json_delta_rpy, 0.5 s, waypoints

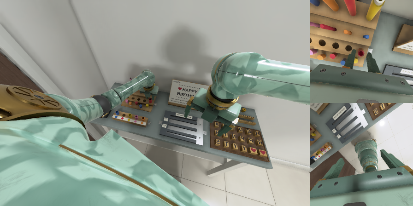R 348 25 1130, 0 0 -100, 0 -100 0, 110. L 506 385 870, 16 6 -98, 35 -94 0, 33. Base. Camera 93 44 1488, 50 36 -79, 59 -81 0

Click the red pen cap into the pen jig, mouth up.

{"right": {"position": {"x": 0.1, "y": 0.0, "z": -0.1}}, "left": {"position": {"x": 0.6, "y": 0.4, "z": -20.7}, "rotation": {"roll": 0.1, "pitch": 0.0, "yaw": 0.0}}}
